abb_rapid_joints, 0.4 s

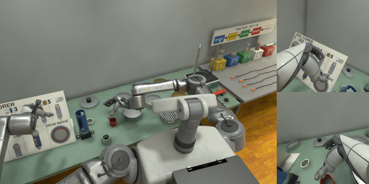R joints 81 28 -76 96 -145 43 -55, 603 210 837, -2 78 -63, 100 2 -1, 99, tips 9 -6 134, 25 108 135, 6 109 135, -11 109 131. L joints 125 138 -112 119 -95 48 -106, 467 511 1032, 57 -48 -67, -64 -77 0, 62, tips 12 -12 134, 25 -90 136, 7 -90 135, -11 -43 71. Torso joints 564. Base. Camera -304 260 1711, 75 -20 -63, -26 -97 1
T_ROB_R: MoveAbsJ [80.7,27.7,-76.1,95.7,-144.9,42.9,-55.4], vmax, fine, tool0;
T_ROB_R: g_MoveTo 98.9;
T_ROB_R: Set_thumb [9.2,-6.5,134.0];
T_ROB_R: Set_index [24.8,108.4,135.2];
T_ROB_R: Set_middle [6.5,108.8,135.3];
T_ROB_R: Set_ring [-11.3,109.0,131.3];
T_ROB_L: MoveAbsJ [124.7,138.3,-112.1,119.1,-94.7,48.1,-105.5], vmax, fine, tool0;
T_ROB_L: g_MoveTo 61.9;
T_ROB_L: Set_thumb [12.3,-11.9,133.8];
T_ROB_L: Set_index [25.3,-89.8,135.6];
T_ROB_L: Set_middle [6.8,-90.2,135.4];
T_ROB_L: Set_ring [-10.9,-43.4,71.0];
Set_torso [564.4];
Set_base [0.0,0.0,0.0];

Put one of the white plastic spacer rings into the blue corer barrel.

T_ROB_R: MoveAbsJ [84.6,19.0,-81.3,81.8,-137.6,29.7,-63.2], vmax, fine, tool0;
T_ROB_R: g_MoveTo 98.6;
T_ROB_R: Set_thumb [9.4,-6.5,134.0];
T_ROB_R: Set_index [24.8,108.8,134.7];
T_ROB_R: Set_middle [6.5,108.7,135.8];
T_ROB_R: Set_ring [-11.4,109.1,131.3];
T_ROB_L: MoveAbsJ [124.7,138.3,-111.8,119.3,-94.8,48.4,-105.3], vmax, fine, tool0;
T_ROB_L: g_MoveTo 62.1;
T_ROB_L: Set_thumb [12.1,-11.9,133.8];
T_ROB_L: Set_index [25.4,-89.6,135.6];
T_ROB_L: Set_middle [6.9,-90.0,135.4];
T_ROB_L: Set_ring [-11.0,-44.0,71.0];
